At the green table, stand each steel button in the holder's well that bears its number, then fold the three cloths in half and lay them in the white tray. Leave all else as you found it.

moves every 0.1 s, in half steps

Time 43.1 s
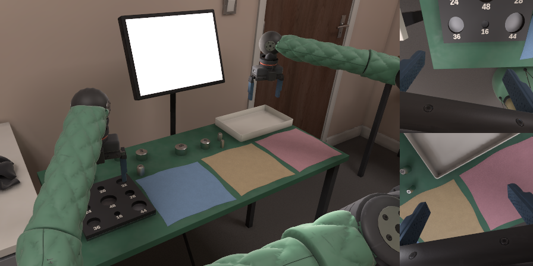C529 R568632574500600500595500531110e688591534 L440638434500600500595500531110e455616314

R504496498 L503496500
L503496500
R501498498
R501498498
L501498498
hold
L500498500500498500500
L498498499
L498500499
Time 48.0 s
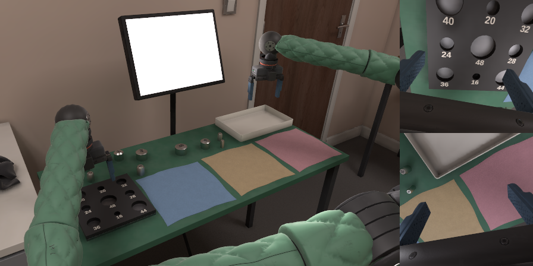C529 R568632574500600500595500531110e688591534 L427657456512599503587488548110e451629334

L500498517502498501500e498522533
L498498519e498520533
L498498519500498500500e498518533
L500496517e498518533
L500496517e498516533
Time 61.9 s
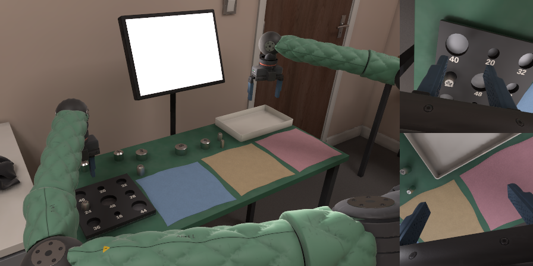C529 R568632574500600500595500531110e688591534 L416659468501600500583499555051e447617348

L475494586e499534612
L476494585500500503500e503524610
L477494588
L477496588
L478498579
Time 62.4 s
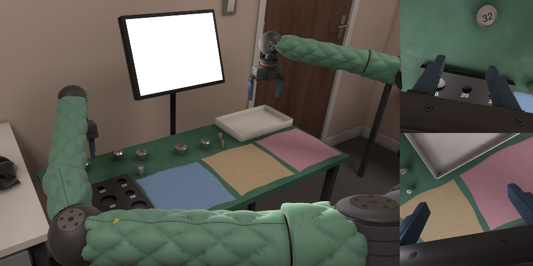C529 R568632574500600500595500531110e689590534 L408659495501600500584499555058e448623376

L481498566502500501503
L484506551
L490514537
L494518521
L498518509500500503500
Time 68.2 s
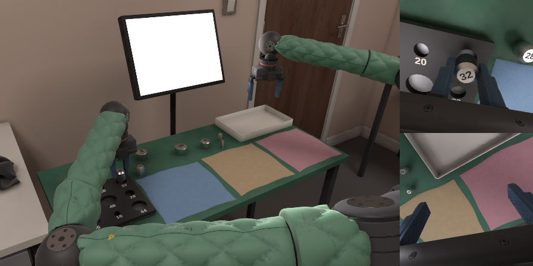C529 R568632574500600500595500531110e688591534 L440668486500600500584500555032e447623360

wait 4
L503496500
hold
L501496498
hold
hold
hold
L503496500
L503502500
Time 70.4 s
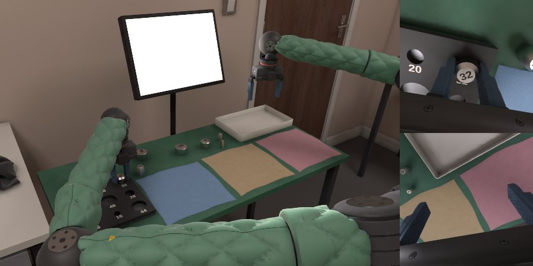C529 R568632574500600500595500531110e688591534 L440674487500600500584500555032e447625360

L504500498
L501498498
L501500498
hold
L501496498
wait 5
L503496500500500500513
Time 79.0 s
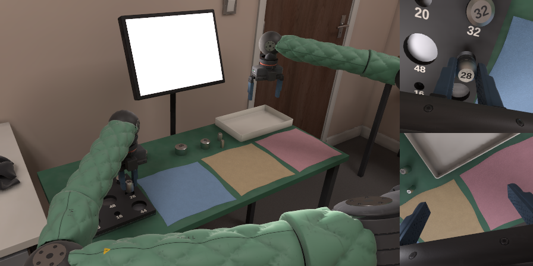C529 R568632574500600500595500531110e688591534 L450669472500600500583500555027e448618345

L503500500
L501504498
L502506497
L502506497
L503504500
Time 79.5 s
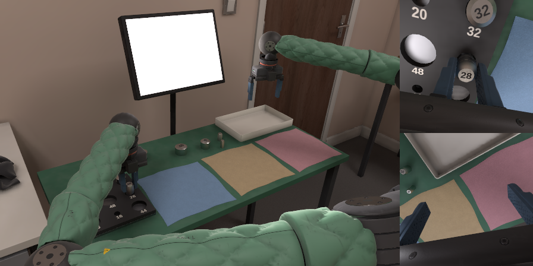C529 R568632574500600500595500531110e688591534 L450671472500600500583500555027e448618345

L503504500
L501504498
L501504498
L501504498
L503504500
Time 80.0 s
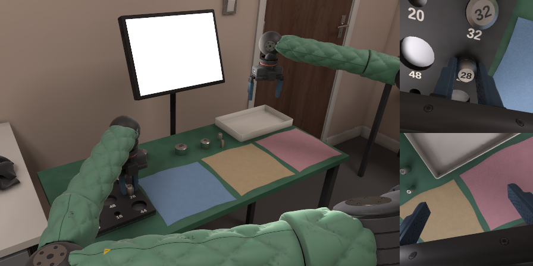C529 R568632574500600500595500531110e688591534 L450673472500600500583500555027e448619345

L503502500
L501500498
L501500498
hold
L501496498
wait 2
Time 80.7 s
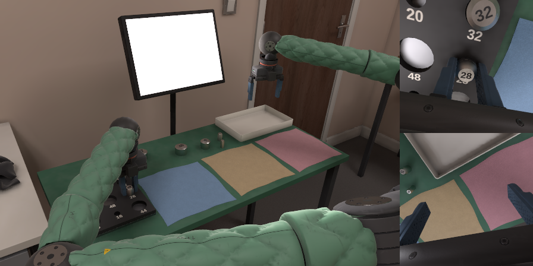C529 R568632574500600500595500531110e688591534 L450674472500600500583500555027e448619345

hold
hold
hold
L503496500500500500513
hold
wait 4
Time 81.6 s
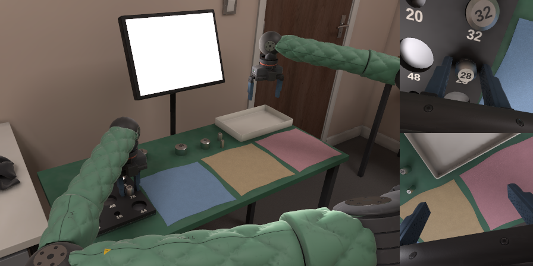C529 R568632574500600500595500531110e688591534 L450674472500600500583500555040e448619345

L502484497
L502468497
L501454498
L499446504500500500503
L495444524
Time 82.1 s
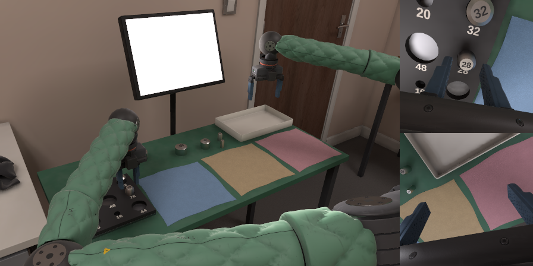C529 R568632574500600500595500531110e688591534 L449666472500600500583500555040e448618346

L488452546500500500509
L480472567
L472486581500500503506
L472496584
L472496587502500501507e508528606
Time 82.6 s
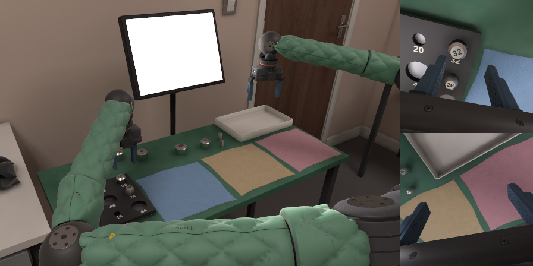C529 R568632574500600500595500531110e688591534 L443659491500600500583500555055e447625366

L472496587e511520608
L471494586
L471496586
L471498586
L475498576
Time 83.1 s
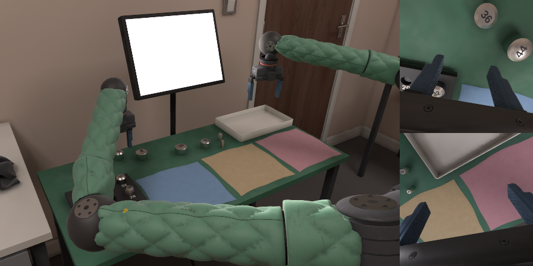C529 R568632574500600500595500531110e688590534 L434659515501600500583499555062e451629391

L477500568500500503503
L480506553
L487516538
L493520520
L498518509
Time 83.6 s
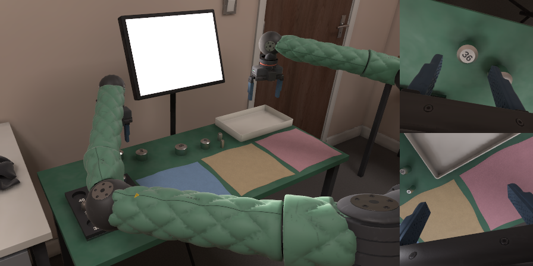C529 R568632574500600500595500531110e688590534 L430663528500600500583500555065e455630405

L500510503
hold
hold
hold
L502504497500500500497
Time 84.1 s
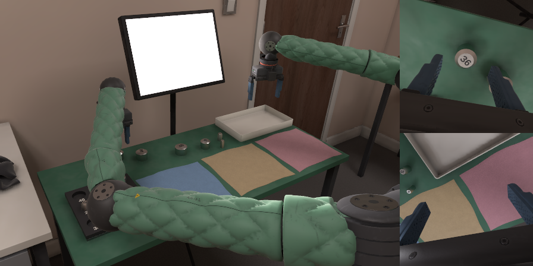C529 R568632574500600500595500531110e689590534 L429665528500600500583500555065e455631405

L504512498500500500495e506504515
L504520498
L504526498500500500495
L504530498
L503528500
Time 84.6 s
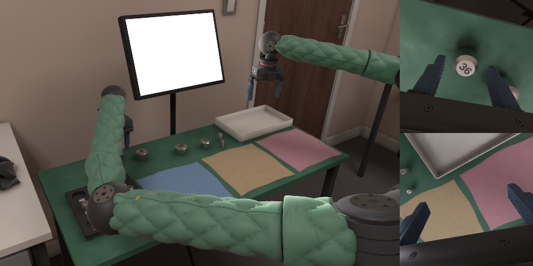C529 R568632574500600500595500531110e689590534 L430673528500600500583500555058e456633404

L501520498
L501514498
hold
hold
hold
L503496500500500500460
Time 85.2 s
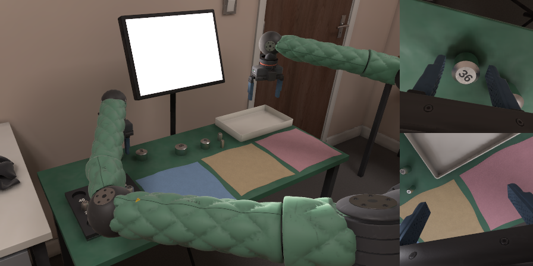C529 R568632574500600500595500531110e689590534 L430676528500600500583500555058e456634404

L503496500500500500460
L503496500500500500460
L502496497500500500461
hold
hold
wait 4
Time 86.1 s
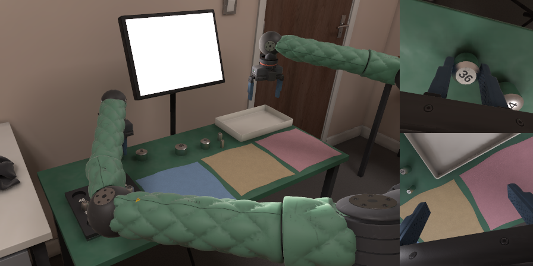C529 R568632574500600500595500531110e689590534 L430676528500600500583500555036e456634404

L503484500
L503474500
L501462498
L502454497
L502446497
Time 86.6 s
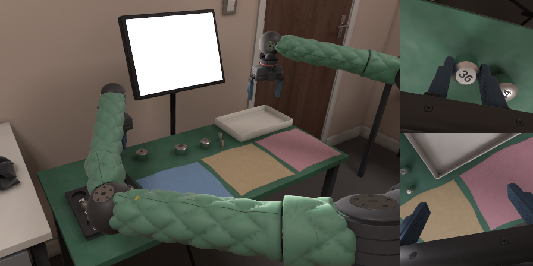C529 R568632574500600500595500531110e689590534 L430669528500600500583500555036e456632405

L502444494
L502448477
L504460455e490490473
L501474436e484492451
L500486423
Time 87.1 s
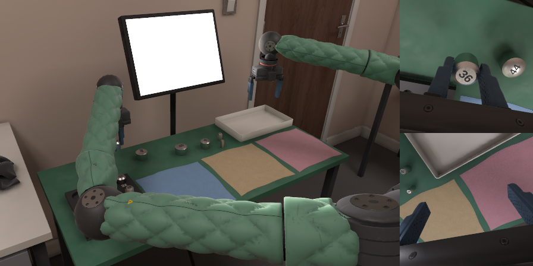C529 R568632574500600500595500531110e688590534 L430659517500600500583500555036e452628396

L502494417
L500496413
L502496414
L503496412
L502496414
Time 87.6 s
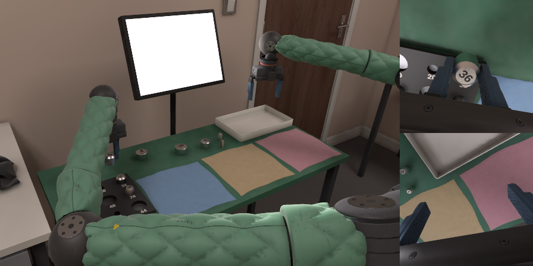C529 R568632574500600500595500531110e689590534 L430659494500600500584500555036e448626372

L500494413
L500496410
L502496411
L502494414
L502494411
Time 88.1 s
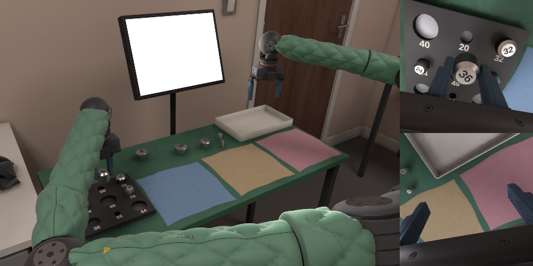C529 R568632574500600500595500531110e689590534 L430660470500600500584500555036e447618347

L500494410
L502494414
L501494418
L501494426
L500496433
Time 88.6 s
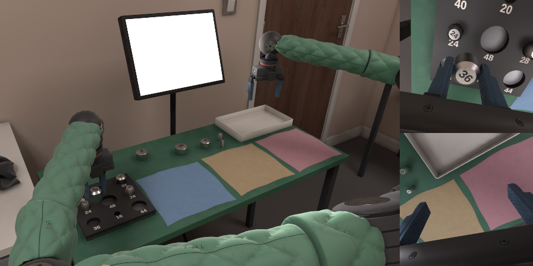C529 R568632574500600500595500531110e688591534 L430660448500600500584500555036e452605324

L502498441
L502508451
L502520464e506494482
L501526478e501506496
L502524494
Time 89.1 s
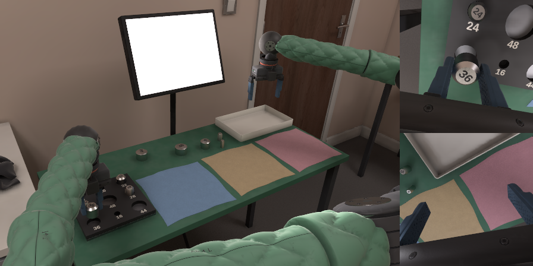C529 R568632574500600500595500531110e688591534 L430665438500600500584500555036e455599314

L502520497
L503514500
L503504500
hold
hold
L501498498
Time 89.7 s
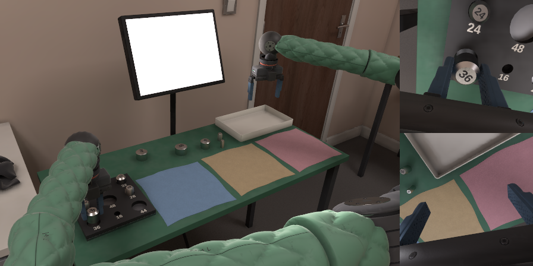C529 R568632574500600500595500531110e688591534 L430669438500600500583500555036e455599314

L501502498
L501504498
L501504498
L503504500
L503504500
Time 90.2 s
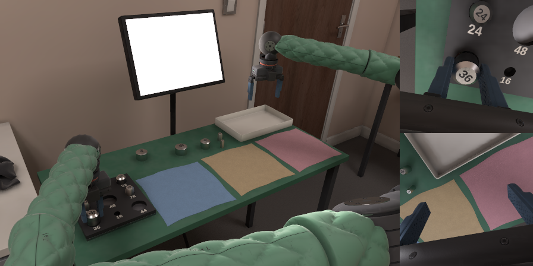C529 R568632574500600500595500531110e688591534 L430671438500600500583500555036e455599315

L503504500
L501504498
L501504498
L501502498
L503500500
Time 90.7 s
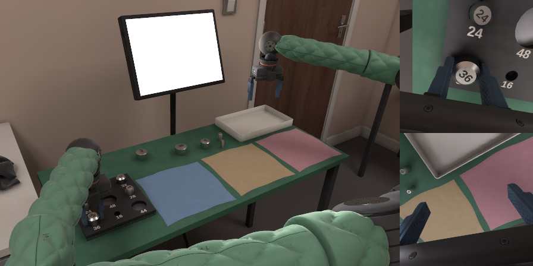C529 R568632574500600500595500531110e688591534 L430673438500600500583500555036e455599315

L504500498
L502500497
L501500498
L503494500
hold
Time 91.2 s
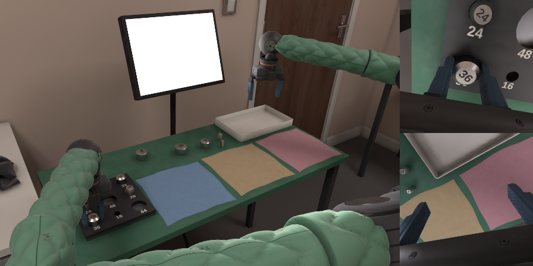C529 R568632574500600500595500531110e688591534 L430674438500600500583500555036e455599315

hold
L501494498
hold
hold
L501496498502500501513
hold
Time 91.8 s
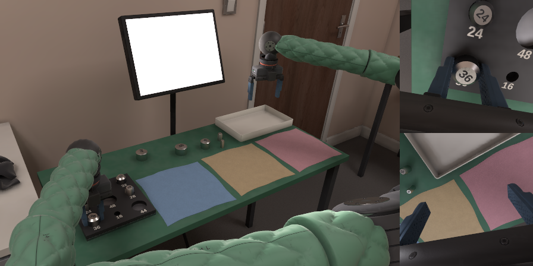C529 R568632574500600500595500531110e688591534 L430674438500600500583500555037e455599315

L501496498500500500500
hold
hold
hold
L503484500
L503472500
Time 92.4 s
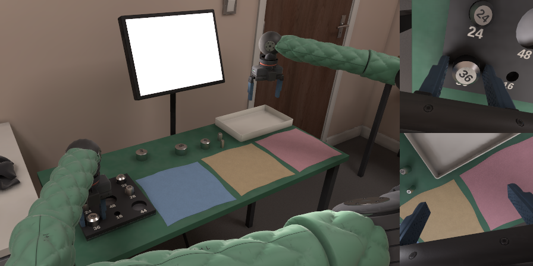C529 R568632574500600500595500531110e688591534 L430673438500600500583500555049e455599315

L504462498
L503458500
L504450508
L507450518
L510462540
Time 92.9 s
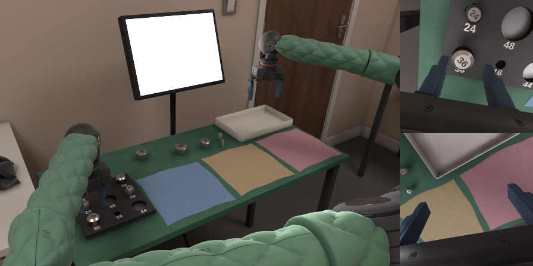C529 R568632574500600500595500531110e688591534 L431662440500600500583500555049e455599316

L516476562500500500504
L520490577
L522496584500500500509
L522496587
L524494588500500500504
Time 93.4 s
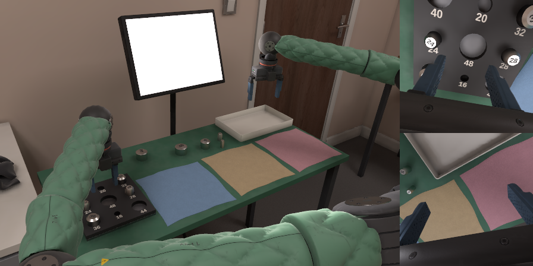C529 R568632574500600500595500531110e688591534 L435660461500600500583500555058e449612335

L524494588
L524496588500500503504e492546604
L522496587
L521494586502500501505
L522496587
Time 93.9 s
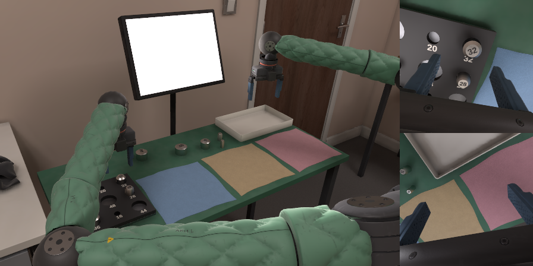C529 R568632574500600500595500531110e688591534 L440659486500600500583500555071e447623361

L522496584
L524498585
L522496587
L522496581
L521496578
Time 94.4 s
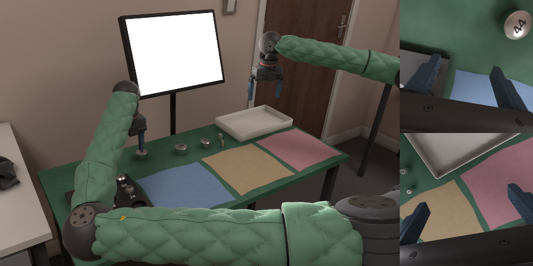C529 R568632574500600500595500531110e688590534 L446659510500600500583500555071e450630386

L518496569
L517496560e521506578
L515496554e520500567
L514500548e521506566
L512508537
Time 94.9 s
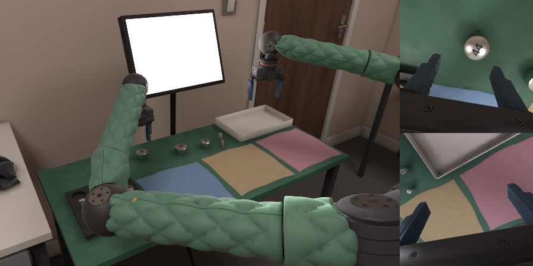C529 R568632574500600500595500531110e688590534 L450660527500600500583500555071e455631403

L506516525
L505518514
L504516505500500500500
L503508500
L503500500
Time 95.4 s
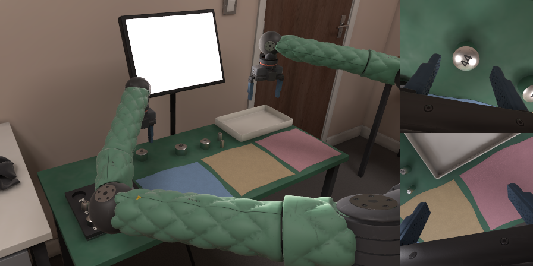C529 R568632574500600500595500531110e688590534 L451665531500600500583500555071e456633406

hold
hold
L504504498
L504512498500500500497
L502520497
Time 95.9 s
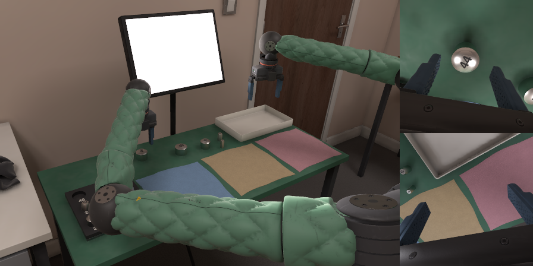C529 R568632574500600500595500531110e688590534 L451667531500600500583500555071e456634406

L502526497
L504530498500500500496
L503530500500500500497
L501522498
L502514497
